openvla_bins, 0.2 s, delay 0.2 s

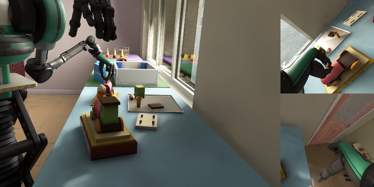R -101 -123 442, -5 96 27, 78 20 -59, 96, tips 15 -12 123, 21 106 124, 4 106 125, -13 107 122, -28 104 102. L -192 -88 1244, -5 97 25, -99 -8 14, 4, tips 15 -35 124, 24 -54 125, 6 -54 125, -10 -41 59, -22 -41 54. Base. Camera 1198, 5 -96 -27

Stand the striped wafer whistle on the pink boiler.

128 128 128 128 128 128 255 128 128 128 128 128 128 128 128 128 128 128 128 128 128 128 128 128 128 128 128 128 0 128 128 128 128 129 127 128 128 128 128 128 128 128 128 128 128 128 128
